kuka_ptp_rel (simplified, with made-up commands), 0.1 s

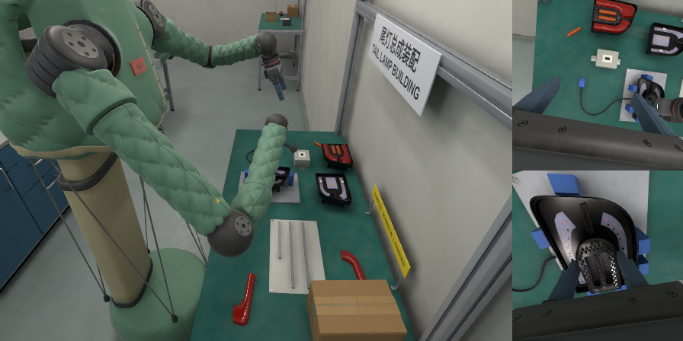R joints 45 21 -75 109 56 -100 -99, 540 87 885, -14 -1 -99, -1 -100 1, 58. L joints 23 61 -24 136 56 -95 -135, 595 337 1123, 36 -4 -93, -10 -99 0, 110. Torso joints 854. Base. Camera 537 -925 1616, -3 81 -58, 100 4 0

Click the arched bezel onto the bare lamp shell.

R: PTP_REL {A1 -0.07, A2 -0.02, A3 -0.08, A4 -0.16, A5 -0.11, A6 0.15, A7 -0.09}
R: GRIP(47.8)
